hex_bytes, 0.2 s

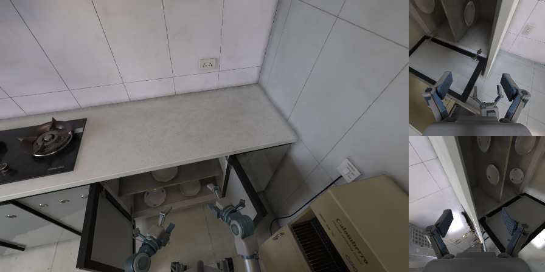R 24 804 342, -52 44 73, 2 86 -51, 96. L -144 835 262, 38 37 85, -6 -91 42, 96. Base. Camera 1235, 0 75 66, 100 0 0

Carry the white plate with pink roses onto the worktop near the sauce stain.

7F98008028008008000008078047FC800800800000A119557B8
